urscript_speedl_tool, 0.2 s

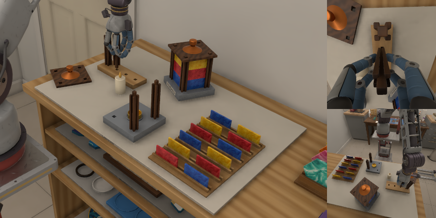R -126 655 1297, -1 100 0, 68 0 73, 14, tips 18 -14 146, 18 15 146, -18 4 147, -18 -6 146. Camera 1624, 3 57 82, 100 -5 0

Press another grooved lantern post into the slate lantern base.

speedl(in_tool([-0.095, -0.150, -0.076, 0.00, 0.00, 0.00]), a=5)
rq_move(254)
set_thumb([0.000, 0.000, 0.000])
set_index([0.000, 0.000, 0.000])
set_middle([0.000, 0.000, 0.000])
set_ring([0.000, 0.000, 0.000])
